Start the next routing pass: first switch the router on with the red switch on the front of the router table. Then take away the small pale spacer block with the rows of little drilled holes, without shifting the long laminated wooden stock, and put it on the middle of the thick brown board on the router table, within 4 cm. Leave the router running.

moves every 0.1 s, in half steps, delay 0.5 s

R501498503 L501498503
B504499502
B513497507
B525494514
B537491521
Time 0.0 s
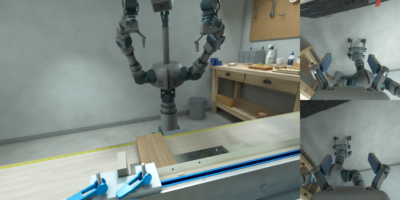C518 R478496475500600500400500504096e456480542 L575509460500600500400500504096e610491523

B547489527
B555488531
L496496503 B559487533
B560487533
B558488532
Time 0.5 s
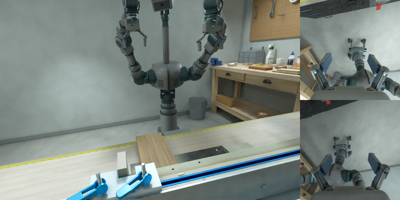C518 R480496466500600500400500501096e455480534 L578508454500600500400500501096e610491519

B553489530
B545490526
B535492520
B523494513
B511497506
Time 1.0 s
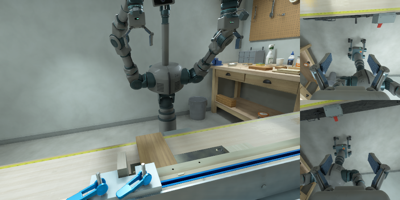C518 R489496428500600500401500489096e457480496 L587509428500600501401500489096e612491498

hold
hold
hold
hold
hold
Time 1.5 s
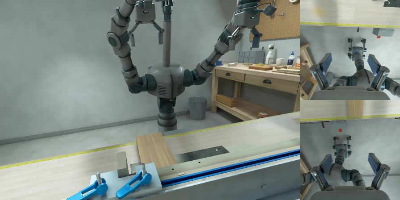C518 R498496406500600501402500481096e461480467 L596509413500600501402500481096e615490483

hold
hold
R493512483492500498497e487512482 L485520504493506501494
R487530458484500496491e465524472 L469548505485512504485
R479544438478500496500e452536463 L456568507479516505500
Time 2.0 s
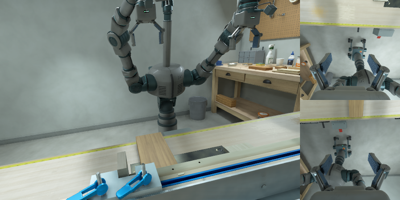C518 R498496406500600500402500481096e461480466 L596509413500600501402500481096e615491483

R476552428473500496493e443544458 L447580507476520508486
R476556423471500495500e442552456 L442586509473522509500e564540510
R475554420470500494493e445556457 L441586511473522509487e560546501
R476556419468500493500e450554466 L442588509473520509500e547540499
R476554419468500493493e453556468 L442586509472520511488e538536501
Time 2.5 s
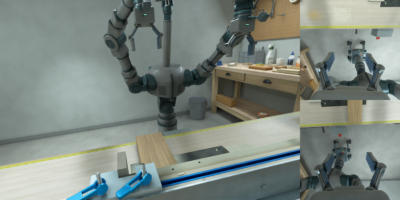C518 R496501400502600492402500481087e456482464 L591516414498600493401498487082e620491486

R475554420470500494500 L442586509471522510500e530534497
R476554421470500494493 L442586509471522508488e523534489
R476554421470500494500 L442586509473522509500e515532483
R475554420470500494493 L444586510473522509489e511532478
R475556420468500493500 L444586510471522508500e503534470
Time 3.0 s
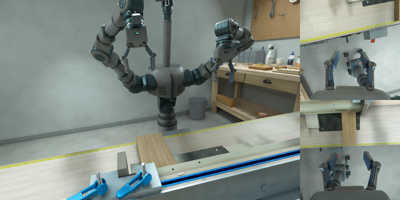C518 R489517377506594466402500481073e441495454 L575541416488595470401490508059e636499490

R476556421468498493494 L442586509471522508488e496536462
R476554423469500496500 L442588509473524509500
R478550427471500495497 L443588512473524509488
R485538444478500496500 L443588512471522508500
R489524463483500498500 L441586511471522508492
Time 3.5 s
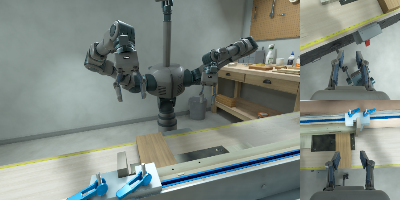C518 R483533355511580442402500481056e431507449 L559565417474582450406489531033e641507488

R495508484489500499500 L440584513473522509500
L445580513473522509494e489624459
R501496503 L459564511479518507500
L473542509484512505500
L486522506
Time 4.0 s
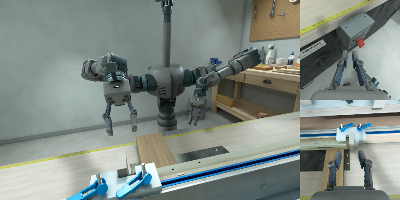C518 R477547336515564425402500481048e427519445 L543590419457565438415494552011e639523474

hold
hold
hold
hold
hold
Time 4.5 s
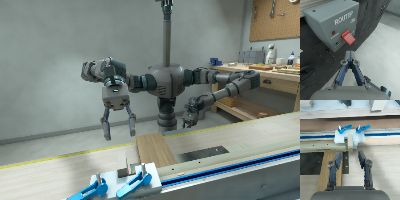C518 R477548334515562423402500481048e426520444 L531607421444551435424500565000e637551464

R503496504 L501496503
R504494506 L503494504
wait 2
R501496503
hold
L496502496
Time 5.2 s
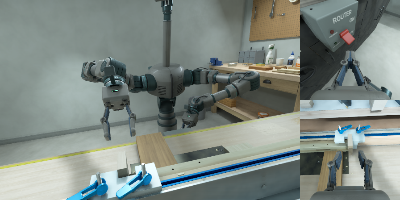C518 R477548334515561423402500481048e426520444 L531607421443550435424500565000e637552464

L484512483
L474522471
L465528463e460522473
L466516465e463512475
L480486481e476492486
L496462496e493472496
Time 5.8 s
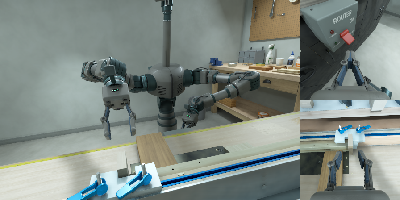C518 R477547334515561423402500481048e426520444 L531607421443550435424500565000e636553464

L503452499497500501500e502464501
R503500499 L504460504e505468503
R505512485 L513472515e513480509
R506520474 L524474528500500500524e525482517
R507524472 L534468539e535480524
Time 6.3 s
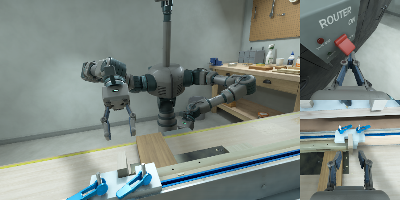C518 R477548334515562423402500481048e426520444 L523612413443551435424499565000e628556458

R506526470 L539466544500500500540e541476529
R507524468 L537466543500500500540e540476531
R505522471 L531470537500500500540e533480528
R505520476 L522478527500500500540e523486520
R504514482 L513486518500500500534e512492512
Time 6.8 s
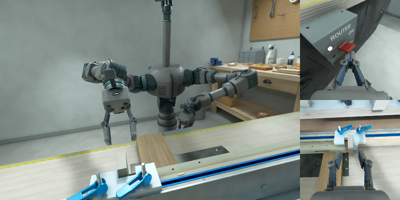C518 R477550331515562423402500481048e429521442 L526603416443550435425500566000e631548461

R504504493 L506492510e508496506
Le504500502
hold
hold
hold
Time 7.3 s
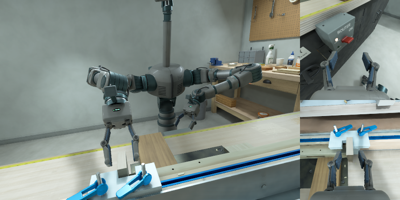C518 R479558322515562423402500481048e436526436 L534595426443550435424500566080e641542468

hold
hold
hold
hold
hold
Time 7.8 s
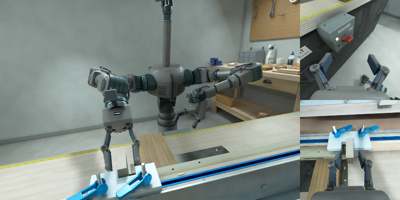C518 R479559320515562423402500481048e437527436 L535595427443550435425500566096e641541469

hold
hold
hold
hold
hold
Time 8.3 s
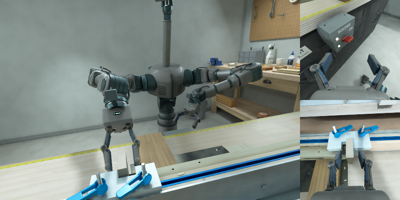C518 R479559320515561423402500481048e437527436 L535595427443550435425500566096e641541469

hold
hold
hold
hold
hold
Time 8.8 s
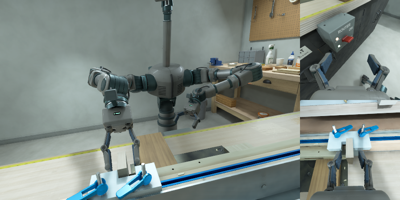C518 R479559320515561423402500481048e437527436 L535595427443550435425500566096e641541469

hold
hold
hold
hold
hold
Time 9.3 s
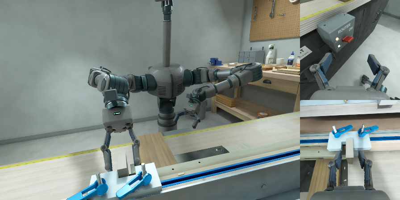C518 R479559320515561423402500481048e437527436 L535595427443550435425500566096e641541469

hold
hold
hold
hold
hold
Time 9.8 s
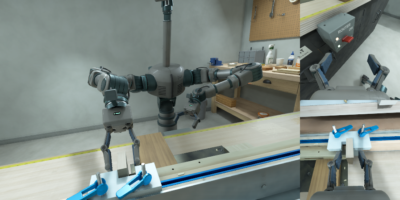C518 R479559320515561423402500481048e437527436 L535595427443550435425500566096e641541469

hold
hold
hold
hold
hold
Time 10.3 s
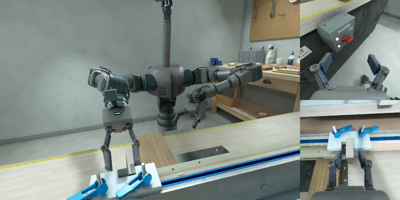C518 R479559320515561423402500481048e437527436 L535595427443550435425500566096e641541469

hold
hold
hold
hold
hold
